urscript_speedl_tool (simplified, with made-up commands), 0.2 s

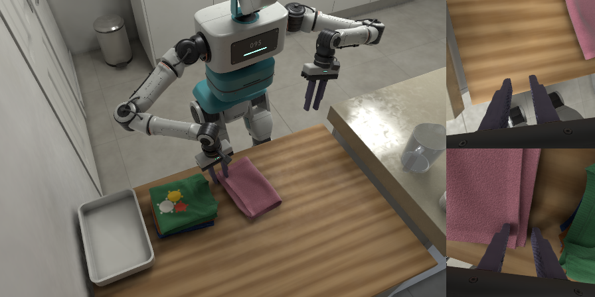R -33 1125 767, 13 99 2, -85 12 -51, 37. L 318 961 976, -12 94 -31, -93 -22 -30, 30. Base. Camera 1952, -2 78 63, 100 2 0

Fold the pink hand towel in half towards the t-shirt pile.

right: speedl(in_tool([0.001, -0.013, 0.001, 0.02, 0.00, 0.00]), a=5)
right: rq_move(202)
left: speedl(in_tool([0.000, 0.000, 0.000, 0.00, 0.00, 0.00]), a=5)
left: rq_move(195)
set_base([0.000, 0.000, 0.00])
